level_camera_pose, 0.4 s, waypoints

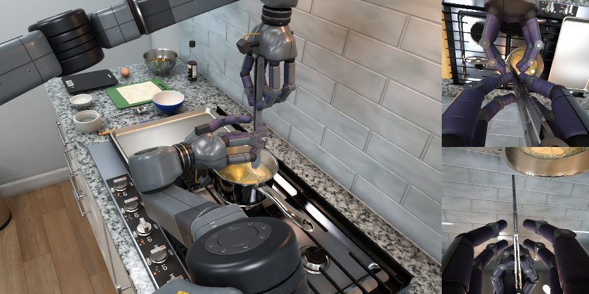R 93 470 727, 82 3 58, -58 13 81, 30, tips 22 -24 176, 22 24 175, -22 25 175, -22 -25 175. L 115 398 756, -3 100 -2, -58 0 81, 7, tips 22 14 176, 22 -13 175, -22 -8 171, -22 9 171. Camera 744, 2 58 82, 100 -4 0
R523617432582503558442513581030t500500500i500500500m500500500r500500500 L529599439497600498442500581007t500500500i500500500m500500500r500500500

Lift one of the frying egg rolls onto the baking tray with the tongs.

R525617433581501558442515580016t500508501i500493501m500492501r500508501 L529599439497600498442500581000t500489496i500513495m500502499r500498499
